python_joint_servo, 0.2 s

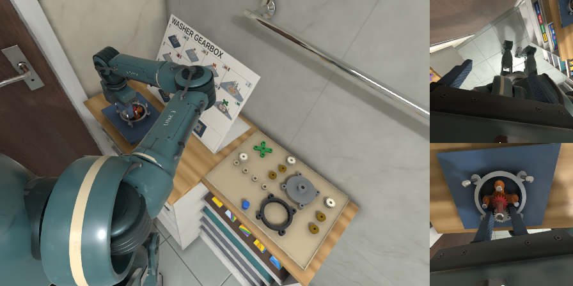R joints 89 24 -101 85 -90 79 -81, 503 -90 54, 0 0 -100, -61 -79 0, 33. L joints 166 54 -110 110 -33 115 -119, 241 243 453, 0 0 -100, 0 -100 0, 110. Torso joints 373. Base. Camera -56 -344 679, 57 -7 -82, -2 -100 8
right.servo_j([1.558, 0.418, -1.760, 1.479, -1.568, 1.375, -1.418])
right.gripper.move(0.033)
left.servo_j([2.902, 0.943, -1.919, 1.912, -0.576, 2.014, -2.074])
left.gripper.move(0.110)
torso.move(0.373)
base.move(0.000, 0.000, 0.000)

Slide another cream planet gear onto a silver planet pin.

right.servo_j([1.587, 0.424, -1.743, 1.490, -1.546, 1.406, -1.416])
